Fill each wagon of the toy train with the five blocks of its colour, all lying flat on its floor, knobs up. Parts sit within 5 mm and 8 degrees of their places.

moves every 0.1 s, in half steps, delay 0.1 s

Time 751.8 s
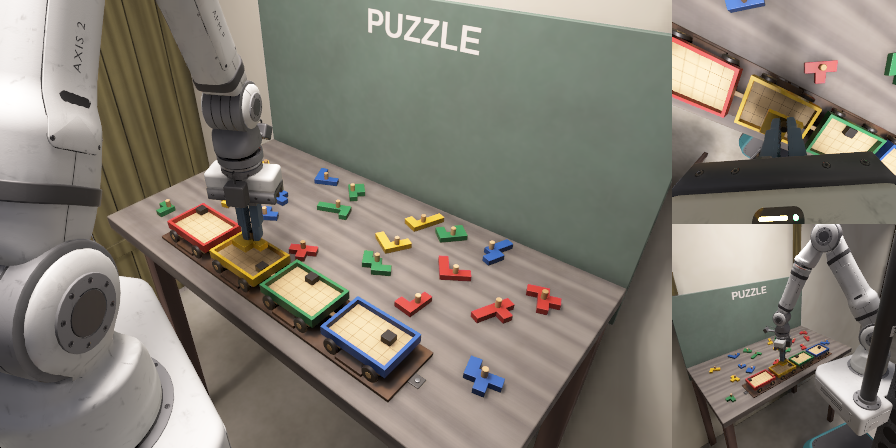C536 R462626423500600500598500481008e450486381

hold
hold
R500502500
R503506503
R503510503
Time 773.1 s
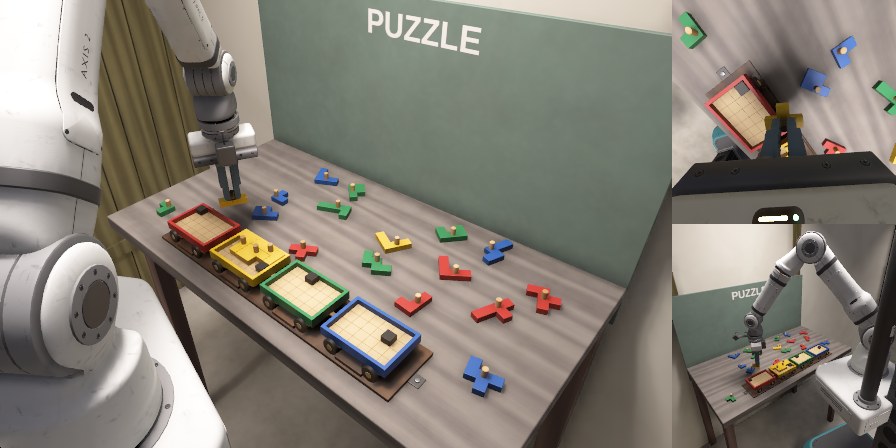C536 R450624447500600500599500517008e444491389

R531500386500588500500
R531500389499588501500
R528500395497584500500
R523500415499568499500
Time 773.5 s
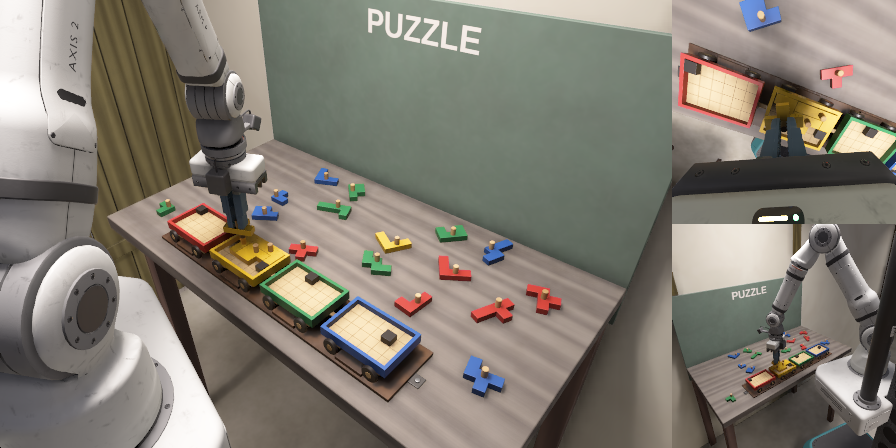C536 R457625425500600501590501457008e448484379

R517500439499548499500
R511506469500526500500
R504512490
R500512500
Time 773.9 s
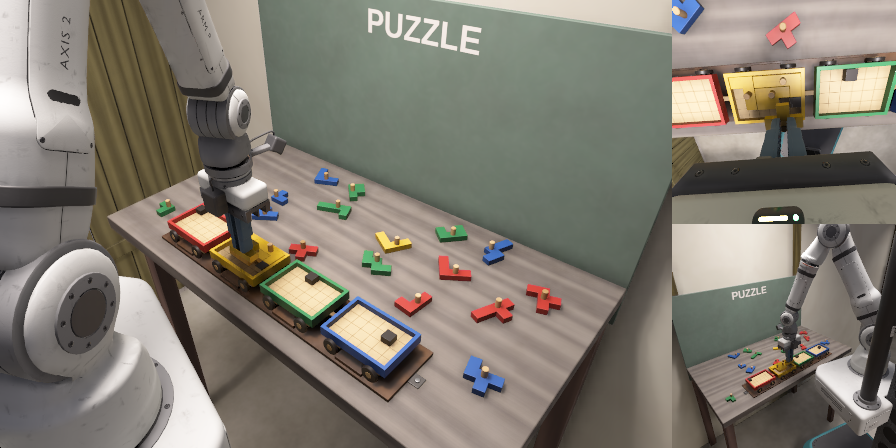C536 R460625414500600500574500433008e449482375

R499508501
hold
hold
hold
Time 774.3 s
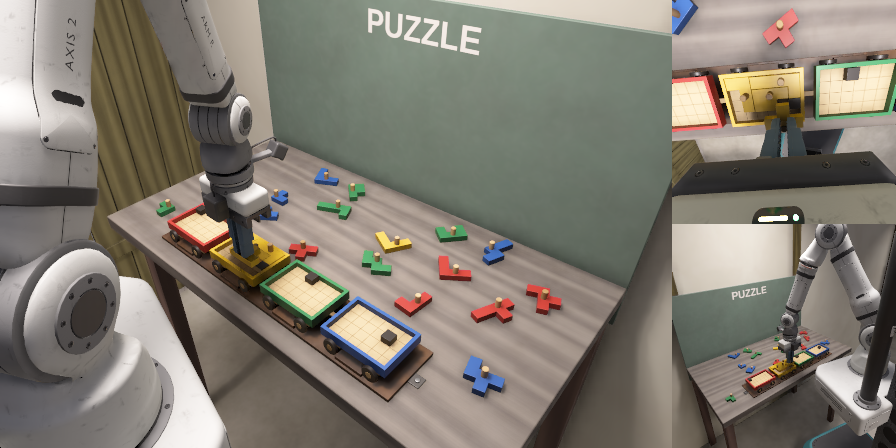C536 R460627414500600500574500433008e450483377

R500502500
R500506500
R501510499
R501512499
R500512500
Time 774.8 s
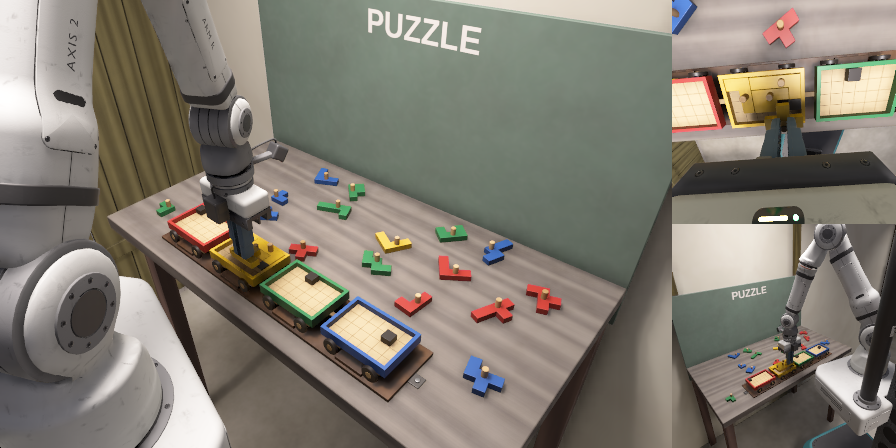C536 R460628414500600500574500433008e450484378

R500512500
R500512500
R500512500
R500512500
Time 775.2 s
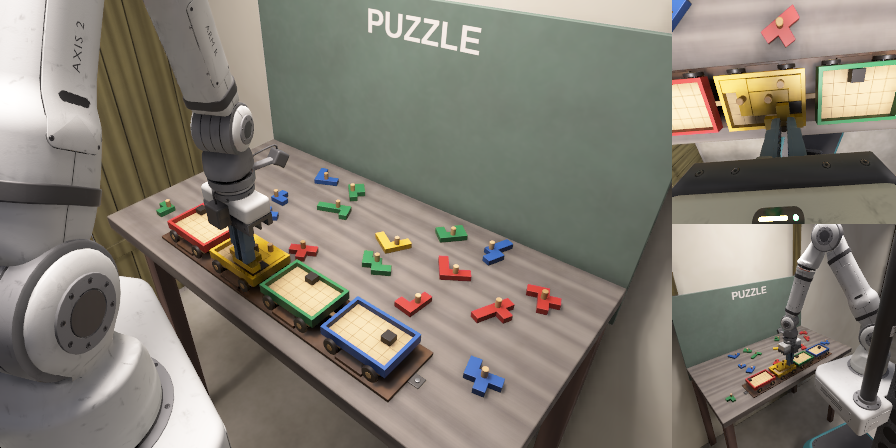C536 R460631414500600500574500433008e451486381

R500512500
R500512500
R500508500
R500506500500500500510
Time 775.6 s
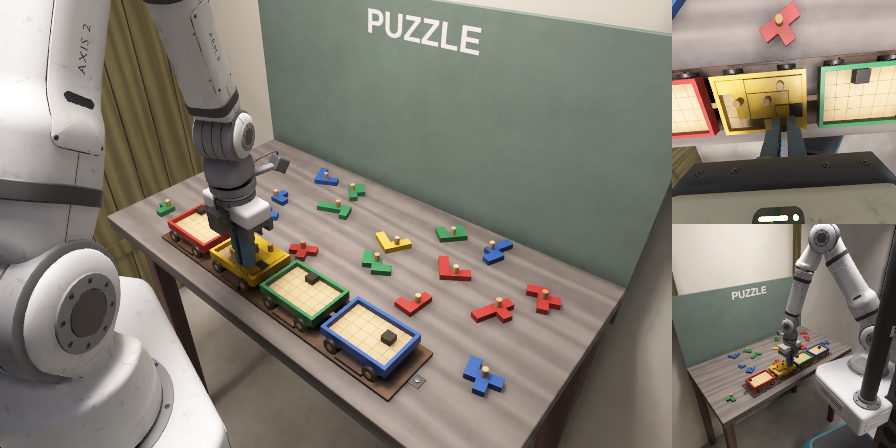C536 R460633414500600500574500433008e451487383

R500502500500500500508
hold
hold
hold
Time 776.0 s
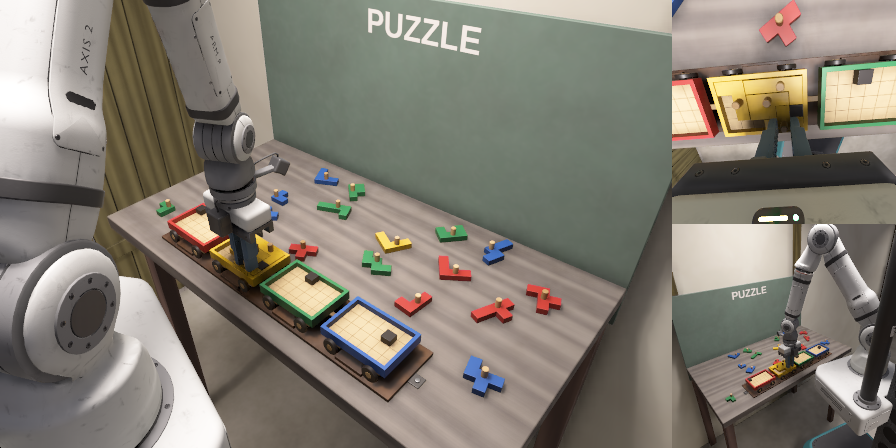C536 R460634414500600500574500433016e451487383

hold
R499484499
R501466499
R516458504500496500500
R536464512500492500509
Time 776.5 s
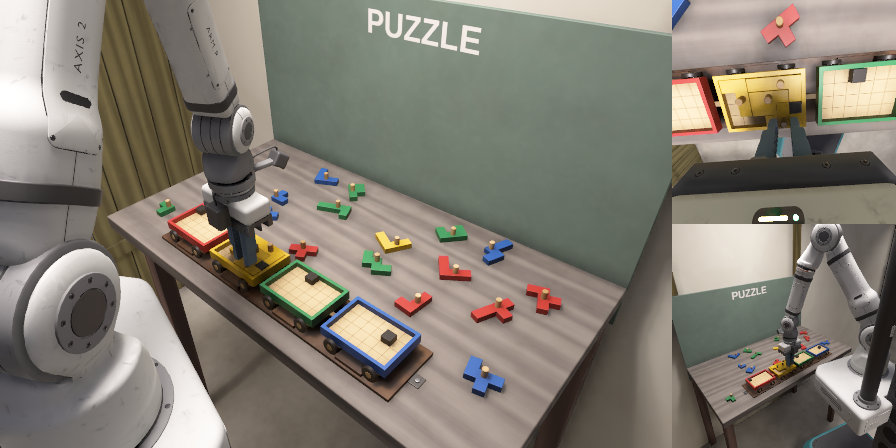C536 R460629414500600500574500433016e451485380

R567480525500486500500
R596492533500480500500
R614500540500474500500
R621500544500472500500
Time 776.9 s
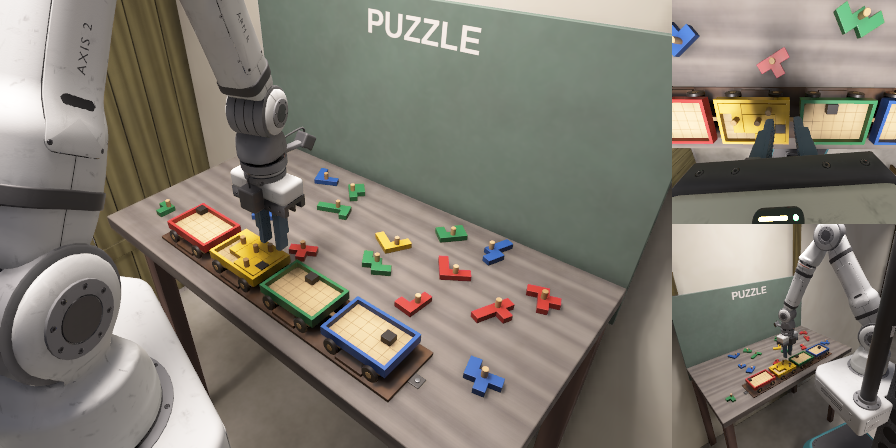C536 R478626420500600500583501444025e459486378

R621500544499472499500
R623502542499472499500
R623506542501472499500
R623514542501474499500
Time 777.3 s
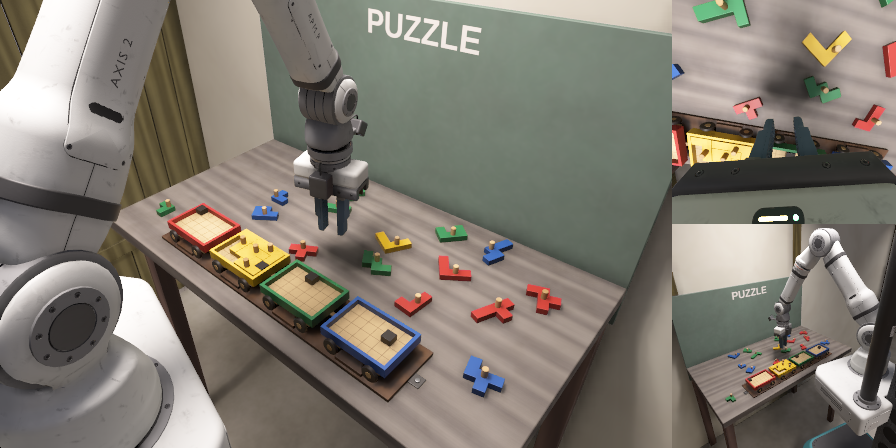C536 R499626428500600499591500459025e468491381

R616534541501474499500
R603552537500476500500
R573552525500484500500
R543538516501492499500
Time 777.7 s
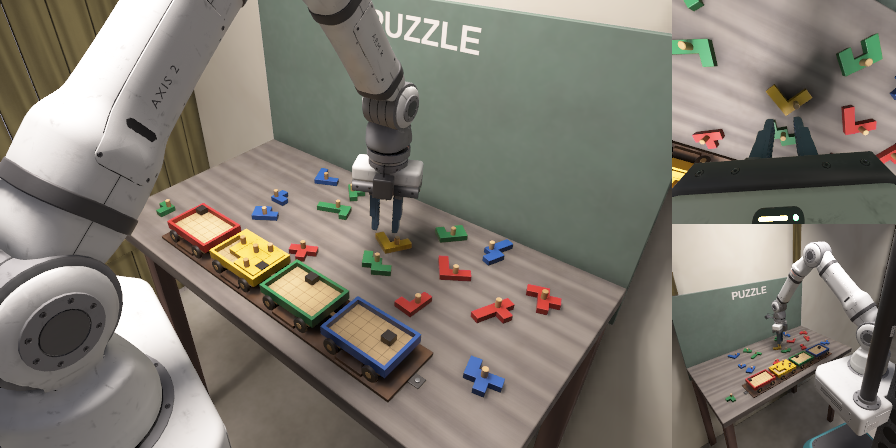C536 R523635436499600499597501476025e485506388

R516518507
R504506501501498499500
R500500500
hold
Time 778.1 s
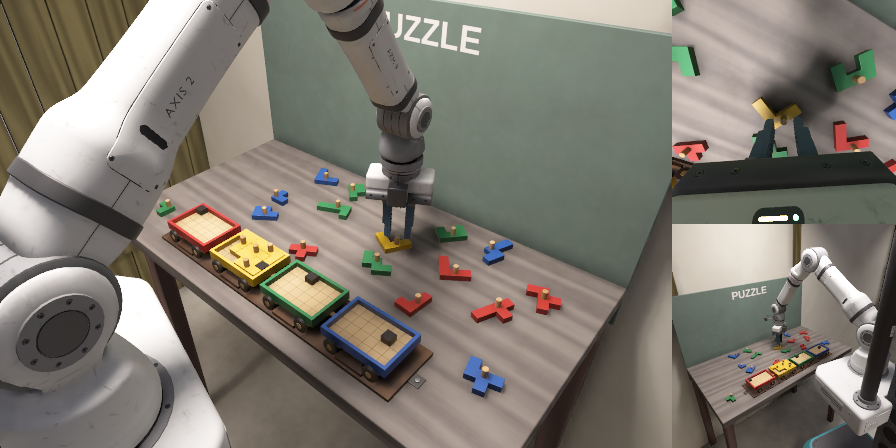C536 R525637437500600500597500478025e486508389

hold
hold
R500510500
R500520500
R500526500
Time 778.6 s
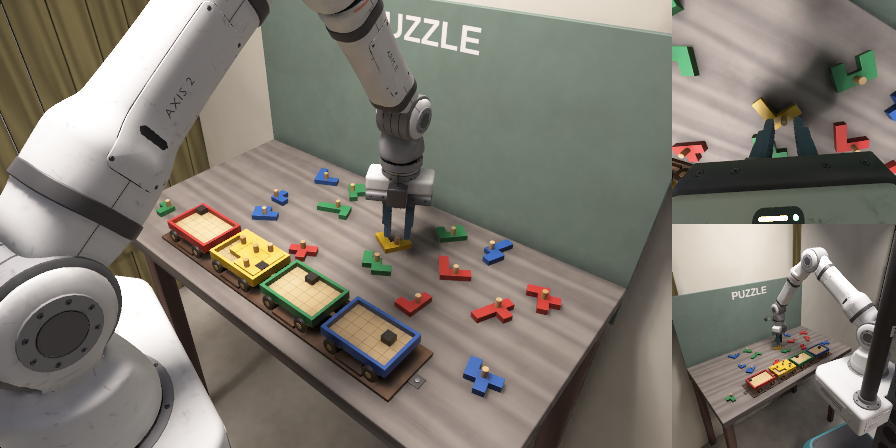C536 R525638437500600500597500478025e486509389

R500520500500500500475
R500512500
hold
hold
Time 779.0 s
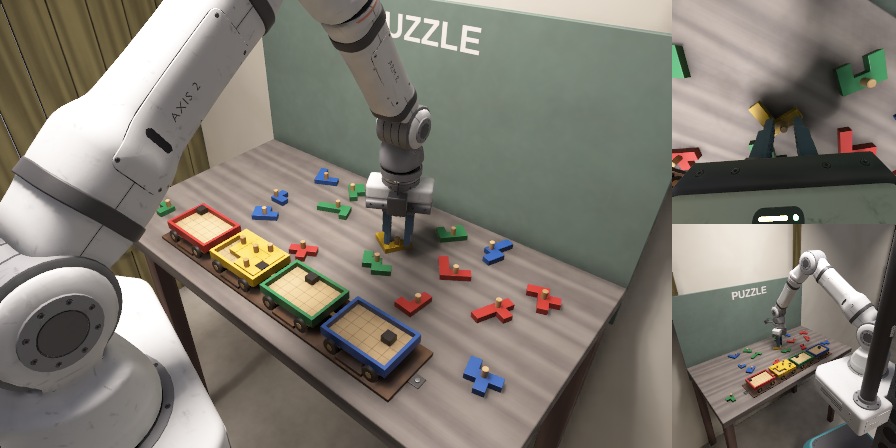C536 R525642437500600500597500478016e488511391

hold
hold
R499496499
R499482499
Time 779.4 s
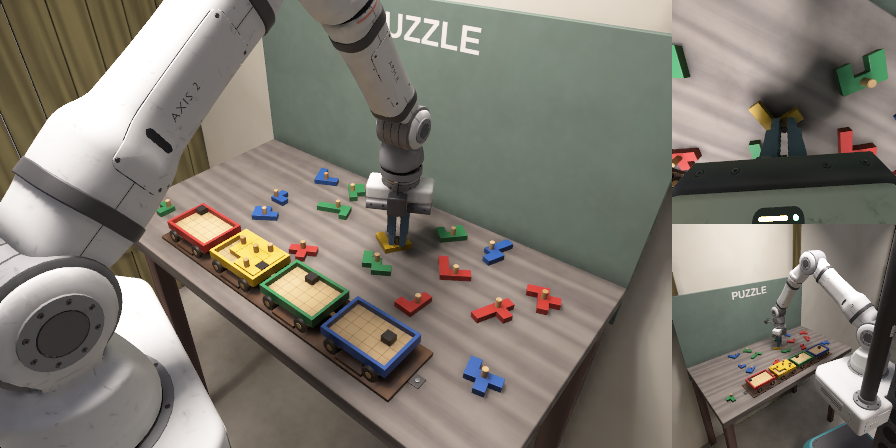C536 R525642437500600500597500478008e488511391

R494462500500502500500
R473432496500510500500
R447416491499522499500
R413426484499534499500
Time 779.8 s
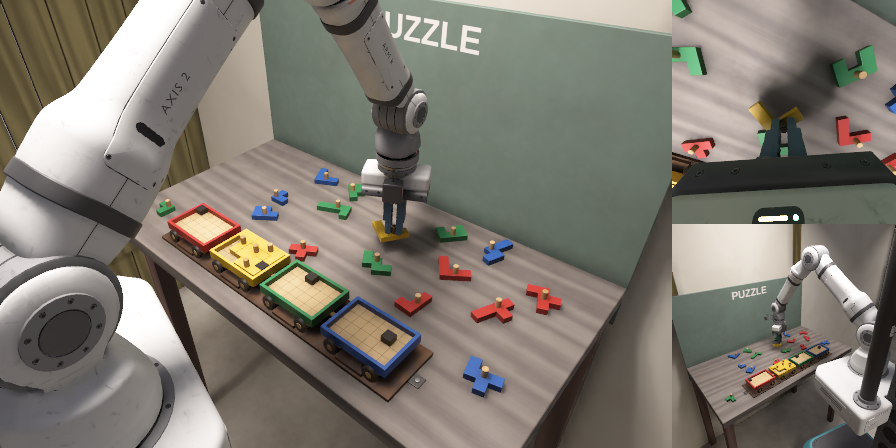C536 R522633437500600500596500473008e485506388

R389454480500544500500
R375482478499548501500
R373494476499550501500
R373500476499550501500
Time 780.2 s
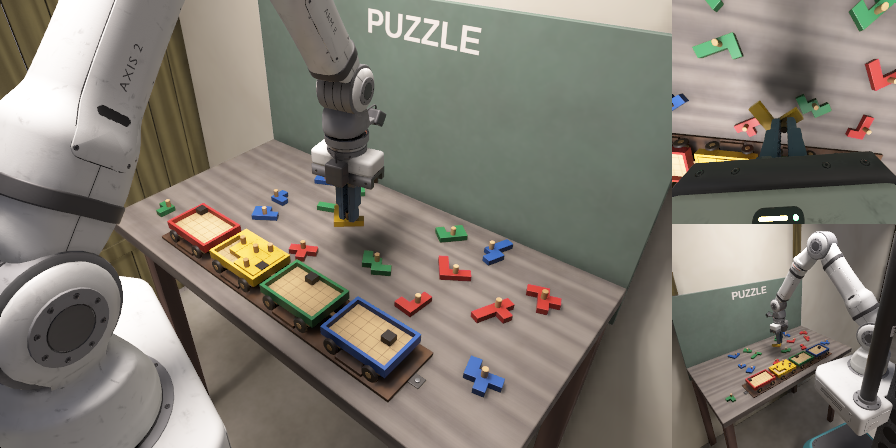C536 R497624432501600500582499442008e468492383

R373500476501550501500
R372500478500550500500
R373500476500550500500
R375500478500550500500
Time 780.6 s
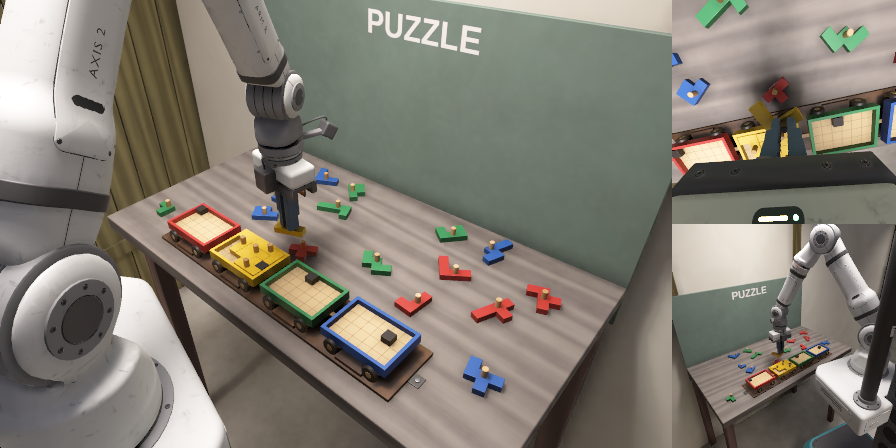C536 R471624427501600500557499418008e455487381

R381500478501548501500
R403500483500540503500
R432500488500528503500
R466506495499514501500
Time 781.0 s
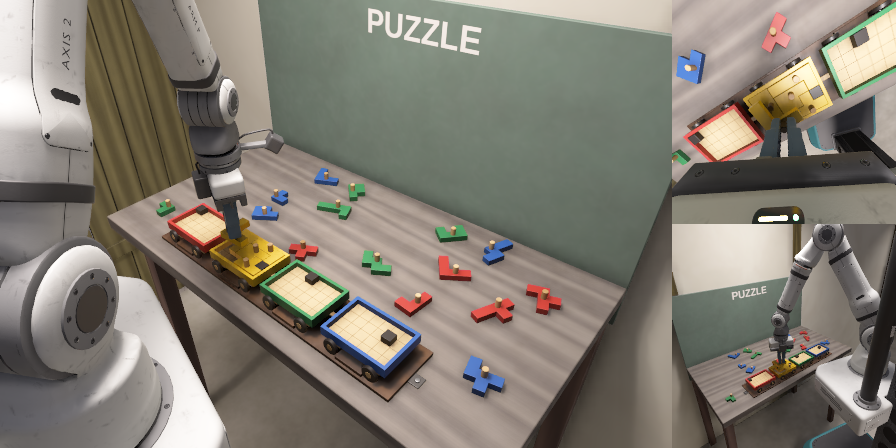C536 R452624423500600500533500406008e444484379

R487512499500506500500
R499512501
R500508500
hold
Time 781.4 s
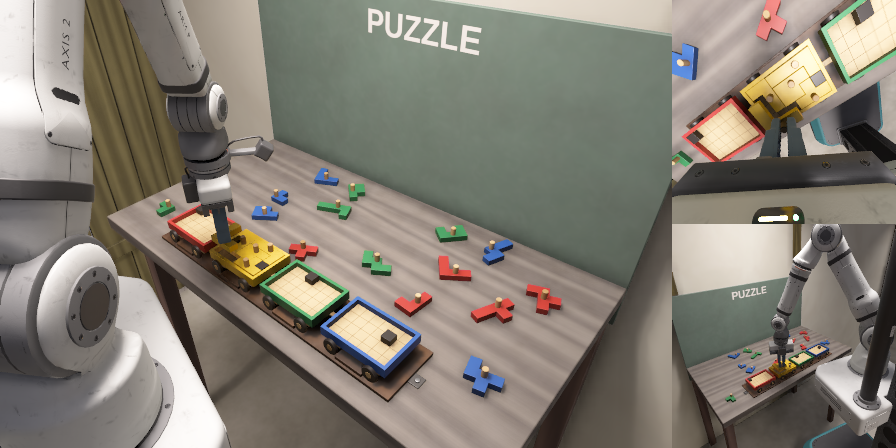C536 R450626423500600500530500405008e444485381

hold
hold
R500502500
R501506501
R501510501
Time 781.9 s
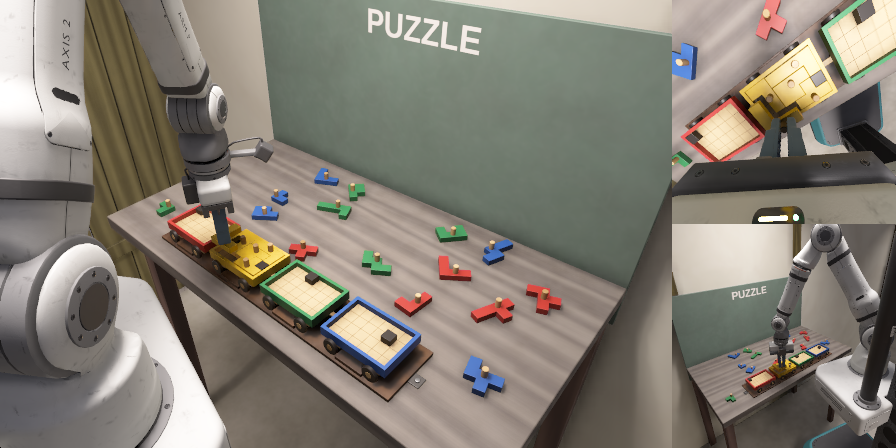C536 R450627423500600500530500405008e444485381

R500512500
R501512499
R501512499
R500512500
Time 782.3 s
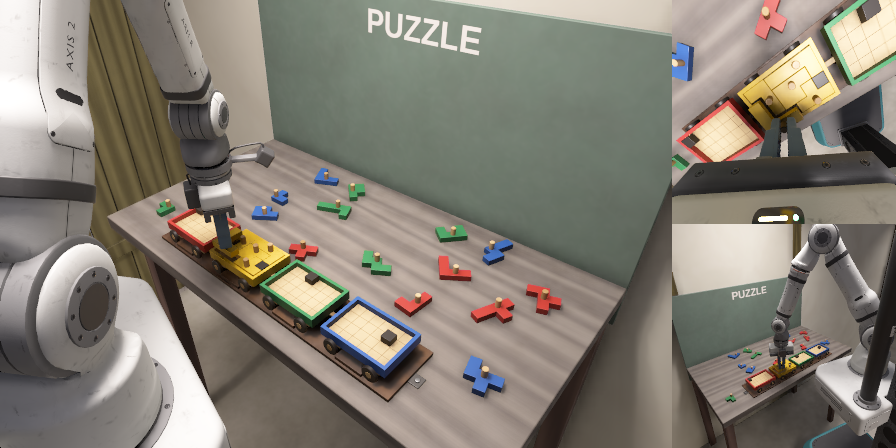C536 R450629423500600500530500405008e444486383

R500512500
R500512500
R500512500
R500512500
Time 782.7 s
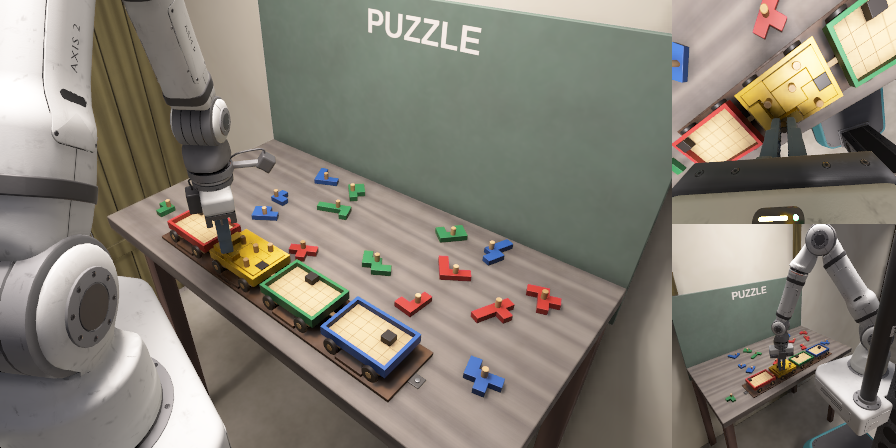C536 R450632423500600500530500405008e444488385

R500510500
R500506500500500500510
R500502500500500500508
hold
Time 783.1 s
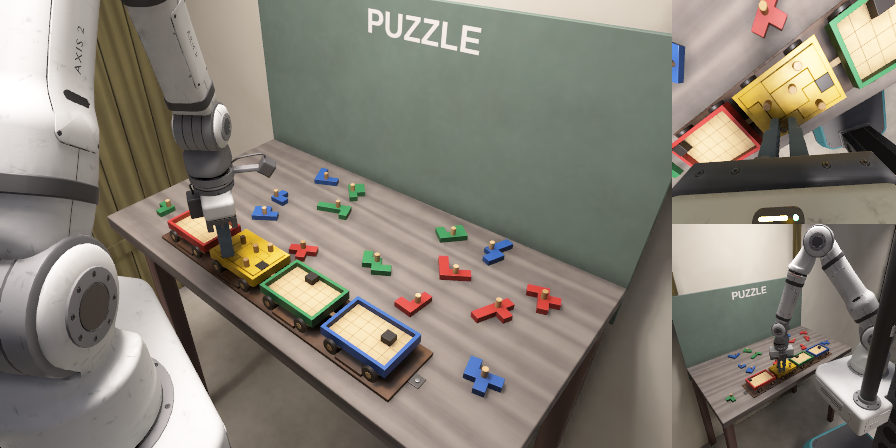C536 R450634423500600500530500405018e445489387

hold
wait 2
R499484499
R500466500500498500500
R507458513500496500500
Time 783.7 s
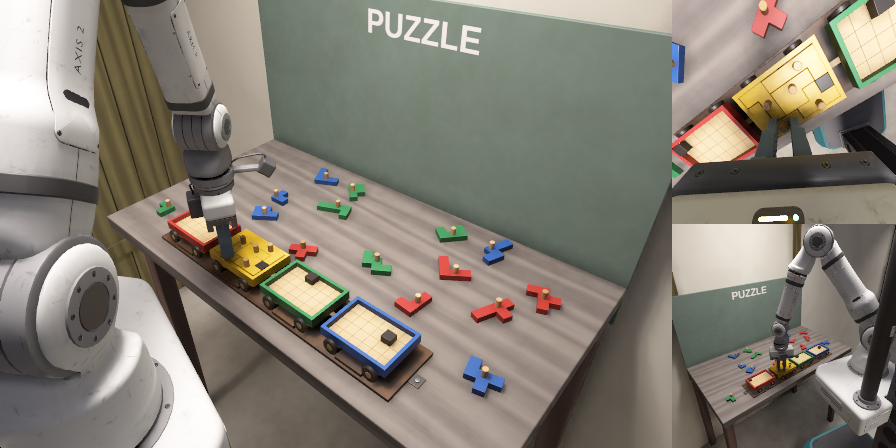C536 R450632423500600500530500405016e444487384

R519464532500494500509
R537480566500490500500
R552492593500484500500
R562500612500480500500
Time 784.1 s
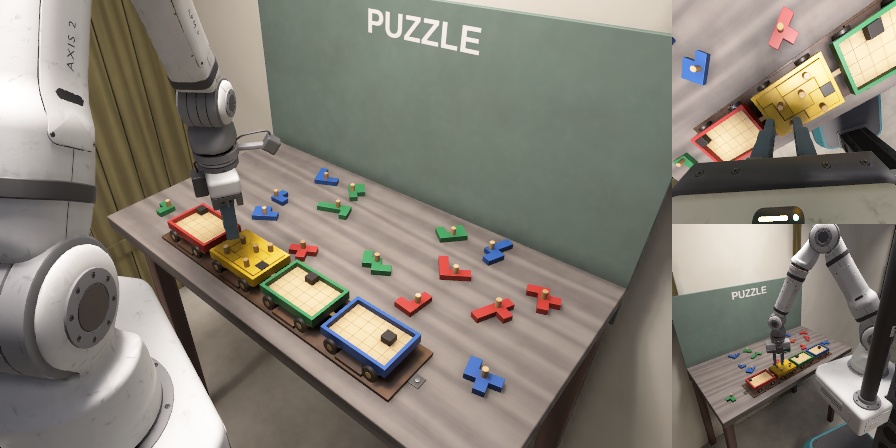C536 R455626432500600500536500407025e447488385

R565500617500478500500
R565500617500480500500
R565500617500480500500
R565500617500478500500
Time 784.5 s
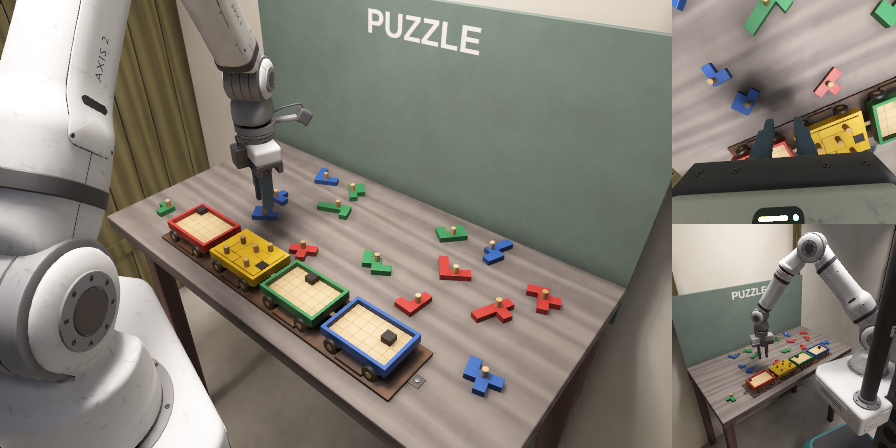C536 R468626455500600499549499413025e454499397

R565500617503478500500
R567506619503480500500
R565514617501480499500
R564534610501480499500
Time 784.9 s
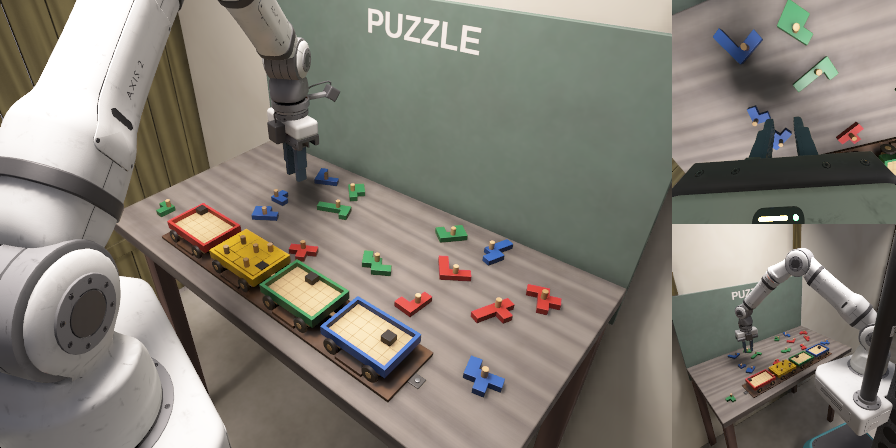C536 R481626479500600500561500421025e460515408

R555552599503482500500
R540554571501488501500
R524540542501492499500
R509518517
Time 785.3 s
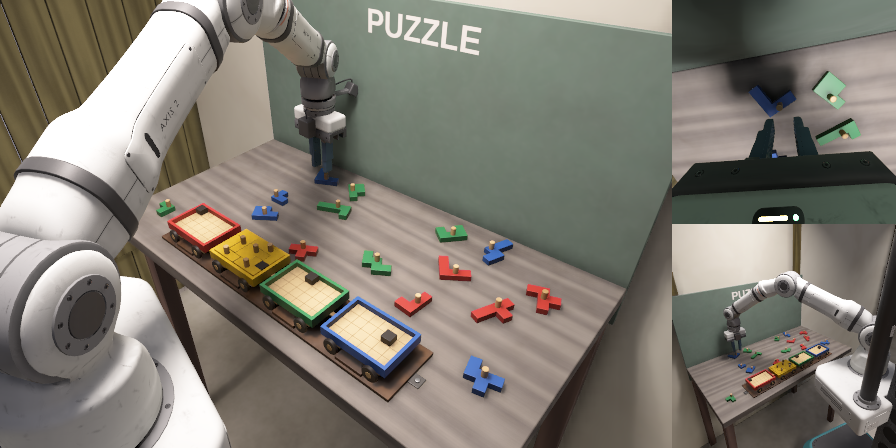C536 R491636496499600499569500428025e465536417

hold
hold
R500500500
hold
R500506500
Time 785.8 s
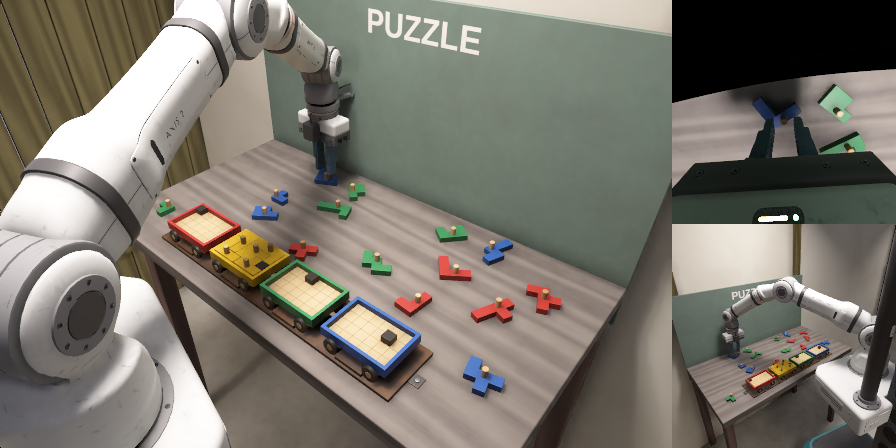C536 R491637497501600500570500429025e465537418

R500516500
R500524500
R500524500
R500514500500500500475
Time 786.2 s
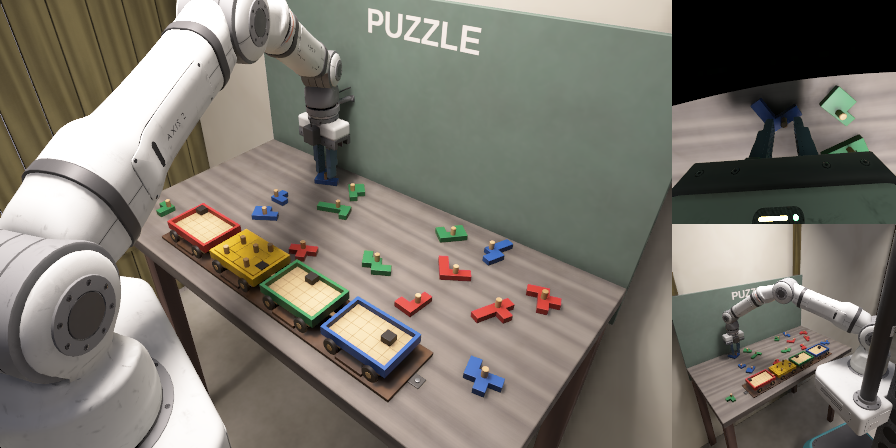C536 R491640497500600500570500429025e465538418

R500506500
hold
hold
hold
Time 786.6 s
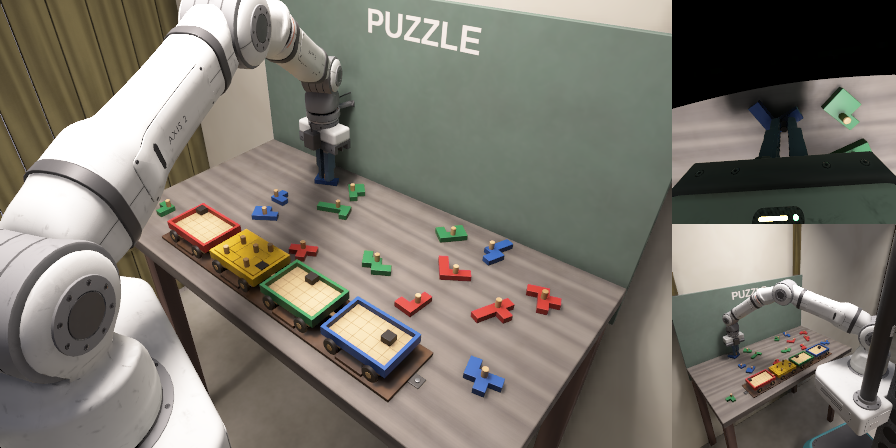C536 R491642497500600500570500429008e466540419

hold
R500490500
R501474499
R501448484500510500500
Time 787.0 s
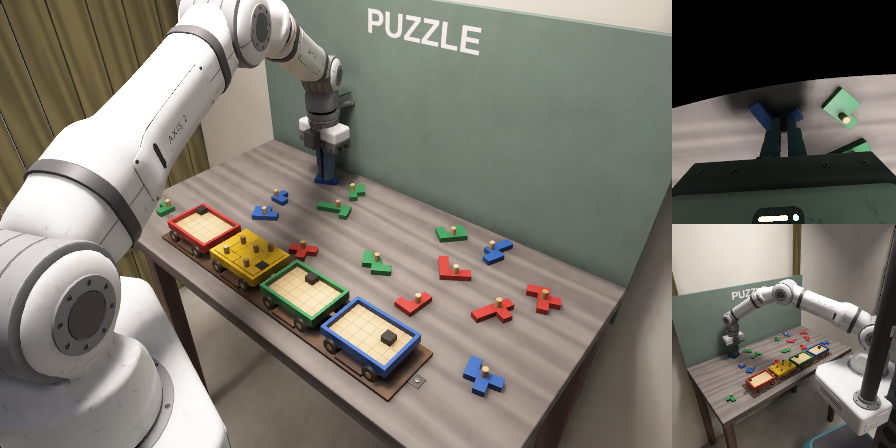C536 R491640497500600500570500429008e466538418

R505424457500524500500
R508424422500540500500
R511448389500556500500
R511478367499568501500
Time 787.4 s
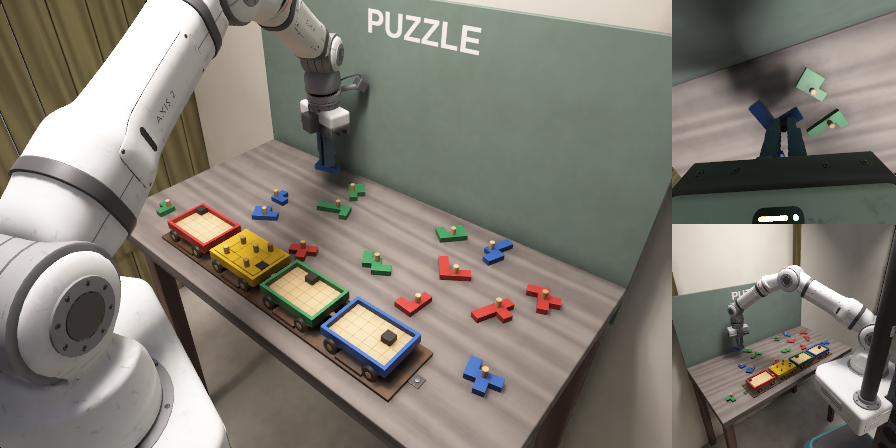C536 R493628487501600501555500416008e465525412

R512492360499574501500
R513496358499574501500
R513500358497574500500
R513500358497574500500
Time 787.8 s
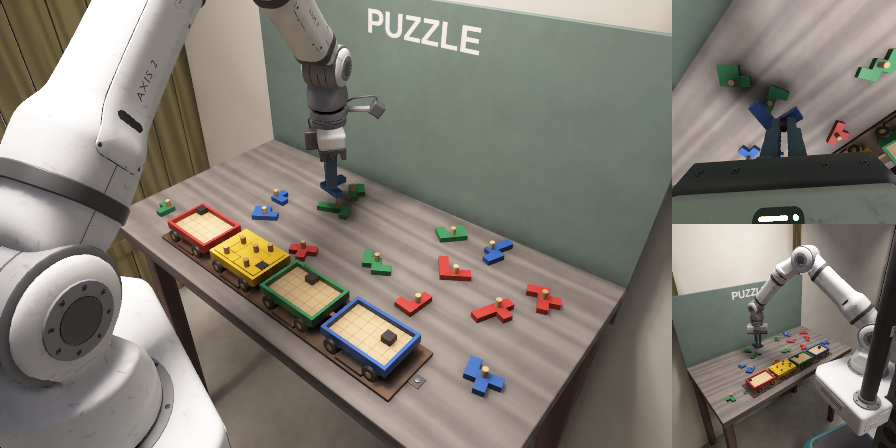C536 R496626456500600500501500400008e468502395

R513500358499574499500
R513500358500574500500
R513500358500574500500
R512500360497574500500
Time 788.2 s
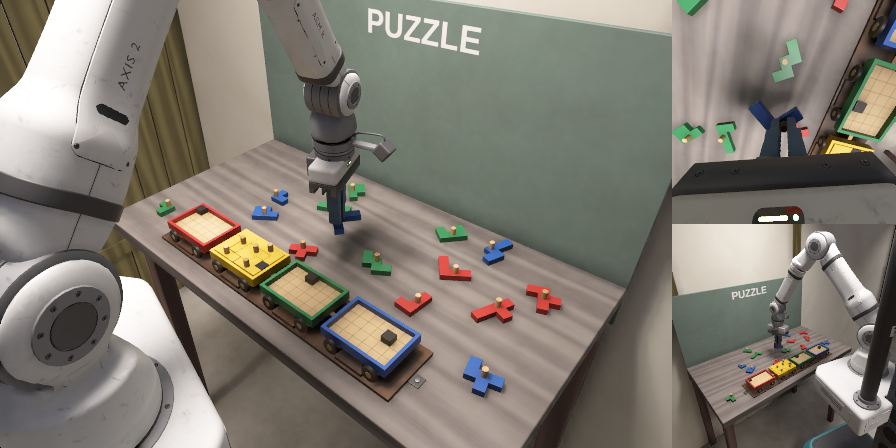C536 R498626431500600501457501410008e469494384

R512498360497572500500
R513500361497572500500
R515500362499572499500
R511500381499562499500
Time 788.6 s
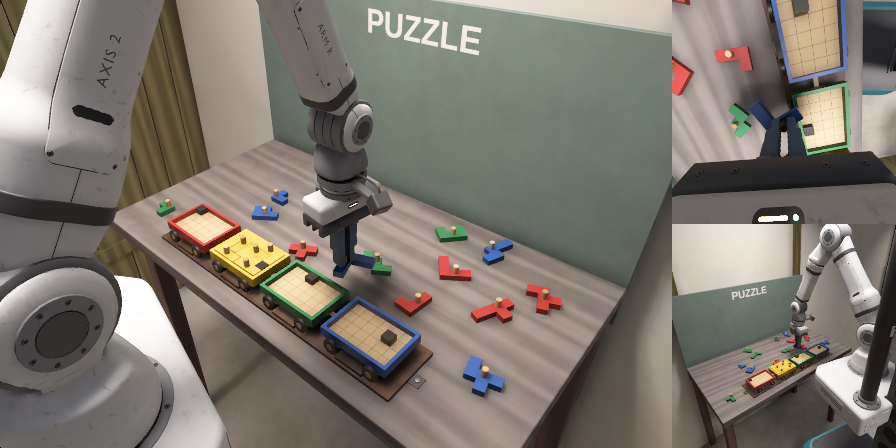C536 R501626403500600500419500442008e472486371

R509498409500548500500
R506500445499530501500
R504500476
R501502496499504499500
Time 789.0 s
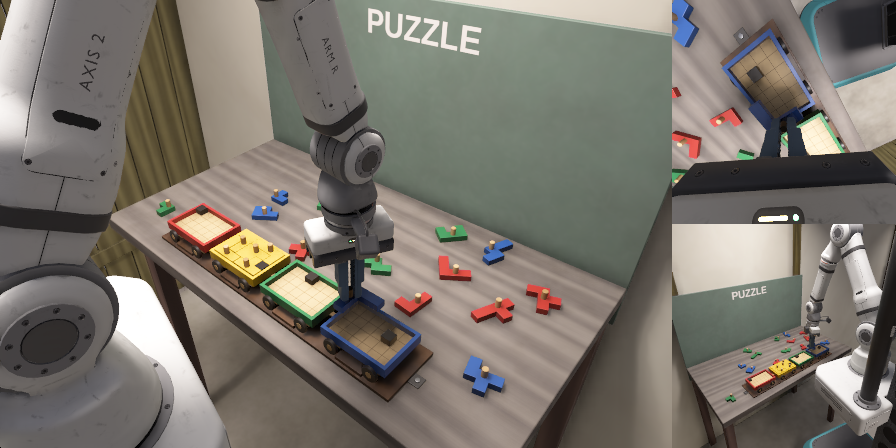C536 R503626386500600500405500469008e474483361

R500502500
R500504500
hold
hold
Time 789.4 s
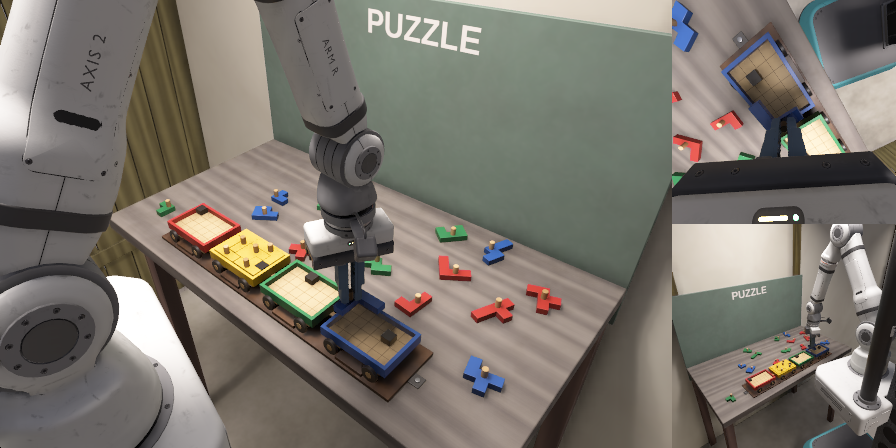C536 R503627386500600500405500470008e474483361

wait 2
R500504500500498500500
R500508500
R500512500500498500500
R500512500
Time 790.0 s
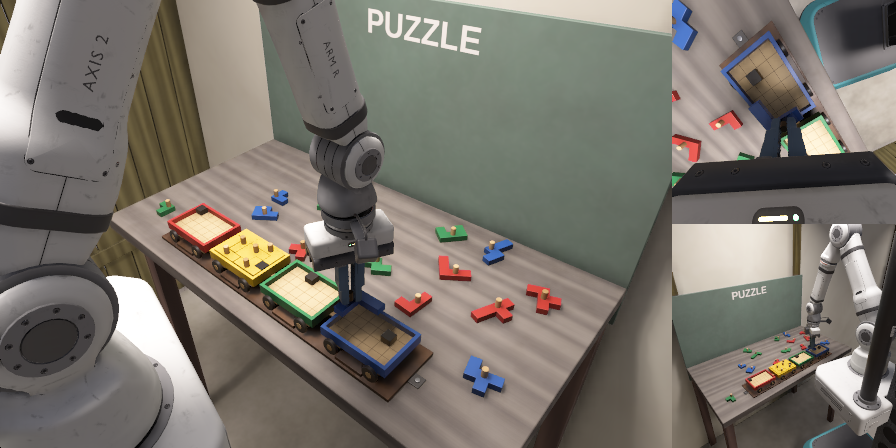C536 R503628386500600500405500469008e475484362

R500512500
R501512499
R501512499
R500512500
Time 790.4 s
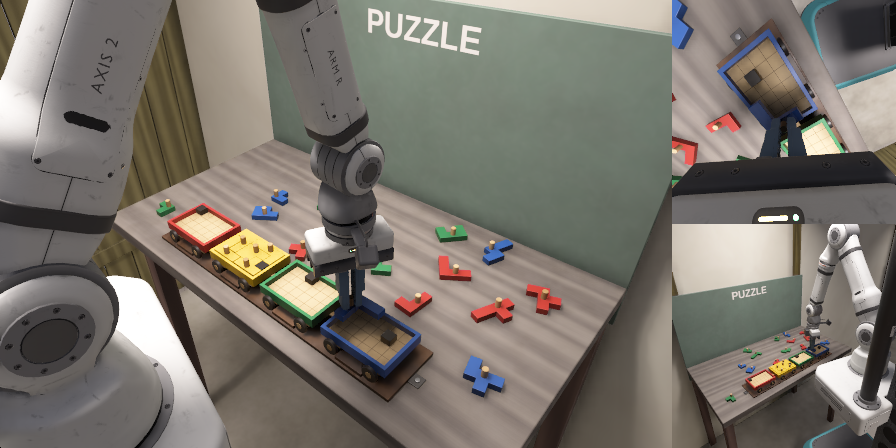C536 R503630386500600500405500468008e477485363

R499512501
R499510504
R499510504
R500508503
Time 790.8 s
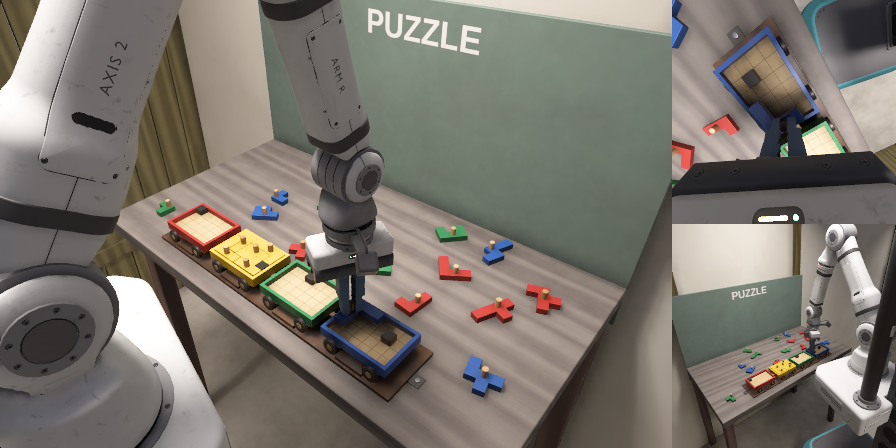C536 R503633387500600500405500468008e478487365

R499506501500500500510
R499504501500500500508
hold
R500500500
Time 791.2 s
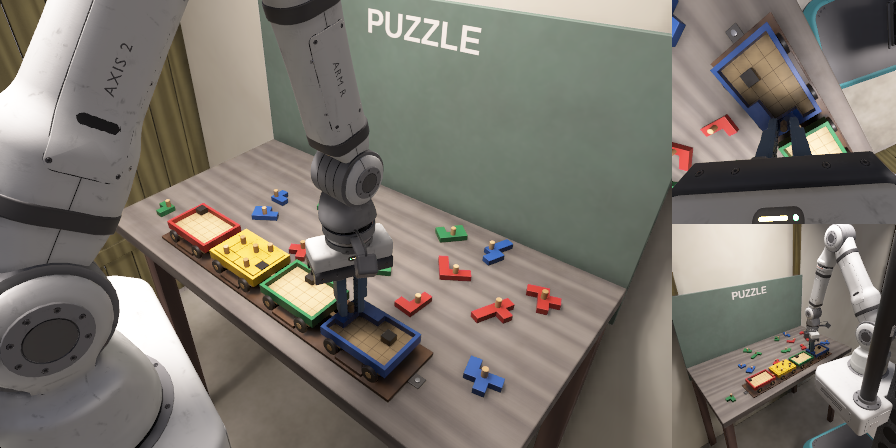C536 R503634387501600500405500469018e479487366

hold
hold
R501482499
R499466501
